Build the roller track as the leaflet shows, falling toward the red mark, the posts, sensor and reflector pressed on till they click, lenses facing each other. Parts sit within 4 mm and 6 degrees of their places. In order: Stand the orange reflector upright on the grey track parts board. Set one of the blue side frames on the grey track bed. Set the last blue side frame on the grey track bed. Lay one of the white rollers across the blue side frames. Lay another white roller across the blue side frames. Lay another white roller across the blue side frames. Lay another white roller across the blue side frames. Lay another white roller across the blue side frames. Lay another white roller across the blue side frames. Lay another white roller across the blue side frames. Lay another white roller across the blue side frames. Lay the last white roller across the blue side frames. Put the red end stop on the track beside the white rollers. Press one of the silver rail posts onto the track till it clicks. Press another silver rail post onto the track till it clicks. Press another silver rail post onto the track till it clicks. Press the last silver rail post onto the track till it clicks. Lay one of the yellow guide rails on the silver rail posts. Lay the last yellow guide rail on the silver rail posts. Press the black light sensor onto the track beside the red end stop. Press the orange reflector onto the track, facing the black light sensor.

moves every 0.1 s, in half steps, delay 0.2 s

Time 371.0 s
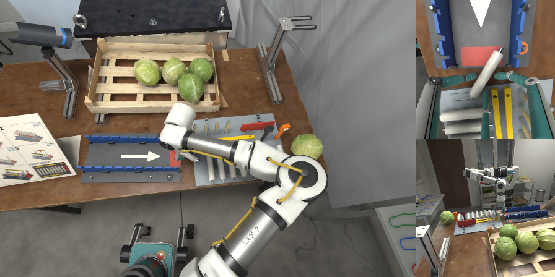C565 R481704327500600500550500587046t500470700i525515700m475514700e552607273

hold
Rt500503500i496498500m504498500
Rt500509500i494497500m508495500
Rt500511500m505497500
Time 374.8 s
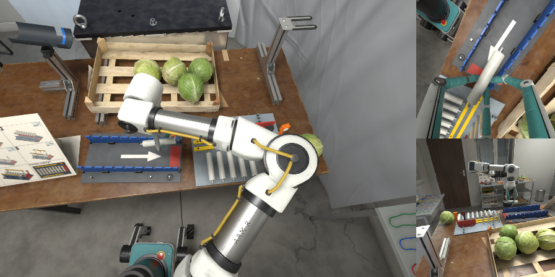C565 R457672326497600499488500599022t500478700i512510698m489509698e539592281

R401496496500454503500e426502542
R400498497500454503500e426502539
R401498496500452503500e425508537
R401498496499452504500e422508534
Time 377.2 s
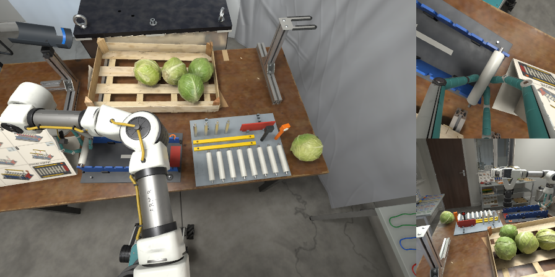C565 R376691325500599490400500498022t500478700i512510698m489509698e463610301

R499502499494500500500
R497504497490500501500
R497508497t500509497m502495499
R499508499
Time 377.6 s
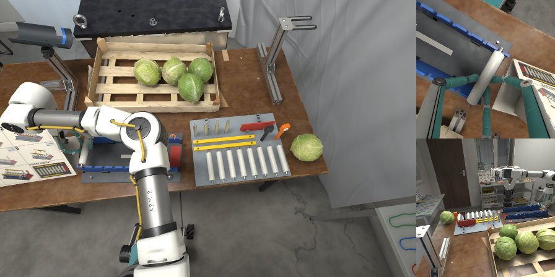C565 R377691325500599488400500498022t500478700i512510698m489509698e463611301

R499514499
R499518499
R499522499
R500522497
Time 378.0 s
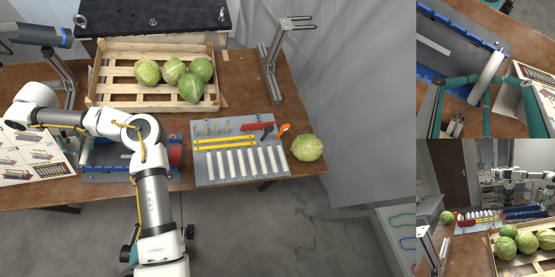C565 R376693325500599485400499498022t500478699i512510698m489509698e462613301

R500514497
hold
hold
hold
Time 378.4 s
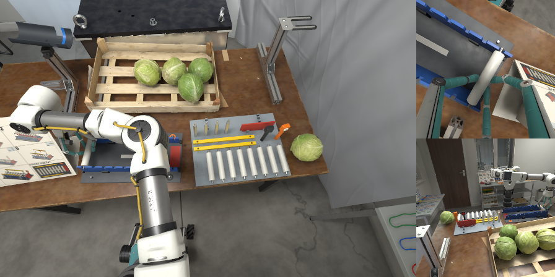C565 R376697325500599485400499498022t500478699i512510698m489509698e462615301

hold
hold
R500500497
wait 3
Rt500504499i498496499m501497499
Rt500499500i500500501m500500501
Ri501500500m499501500
Rt500499500i502501500m498501500
Rt500498500i503501500m498501500
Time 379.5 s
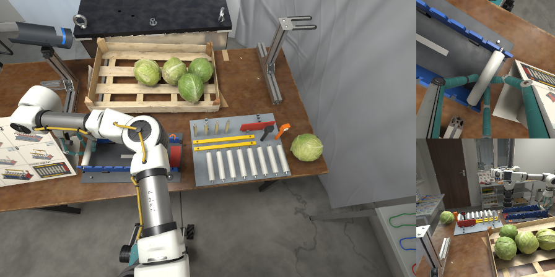C565 R376697325500599485400499498023t500477699i512511699m489510698e462615301

Rt500497500i503501500m497501500
Rt500495500i508503500m491504500
Rt500497500i508503501m490503501
Rt500499500i507502501m492502501
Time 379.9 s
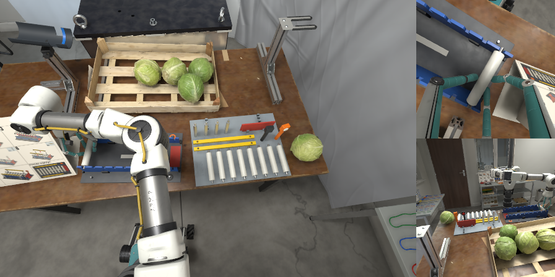C565 R376697325500599485400499498033t500473699i517513698m484512698e462615301

hold
R499488499
R499468499m499500500
R514450497t500499500i502501500m498501500e513472502
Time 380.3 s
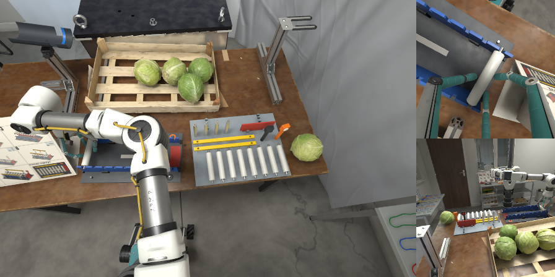C565 R376697325500599485400499498043t500472699i524514699m477514699e462615301

R540442495e537464506
R571448492501498499500i502500500e575466508
R601462491e606472508
R620478489503498500500m499500500e622480507
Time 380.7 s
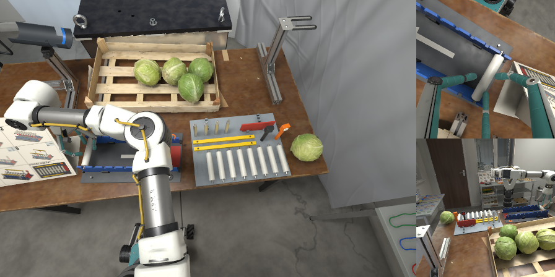C565 R382689324500599486400500498046t500471699i526515699m475515699e468609302

R632486489503498500500e634486500
R633492487503496500500e633490493
R633494487e630492485
R633496487501496499500
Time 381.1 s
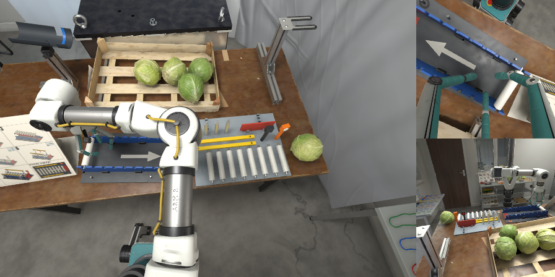C565 R403686323500599488400499497046t500471699i526515699m474515699e491606302

R632496486503496497500
R630498487
R630498487503498497500
R632498489503498500500e618500449
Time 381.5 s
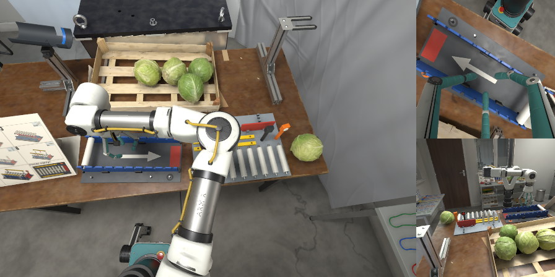C565 R426685321500600490400500495046t500471699i526515699m474515699e513605298

R632498486503498500500e617500442
R630498487503496500500e611502436
R630498487e608506431
R632498489503498497500e601508426
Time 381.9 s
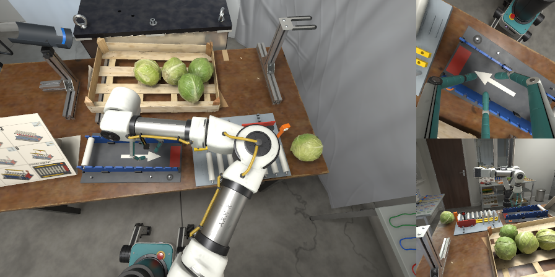C565 R446685320500600492400499494046t500471699i526515699m474515699e528605291

R630496487504498499500e596510421
R630496487504498499500e594512413
R630498487504496499500e586512410
R633498487
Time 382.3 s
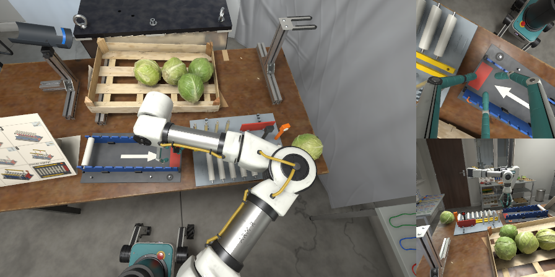C565 R472685318500600494400499492046t500471699i526515699m474515699e551607275

R632498489503496497500
R630500487
R630504487504498499500
R630508487504498499500
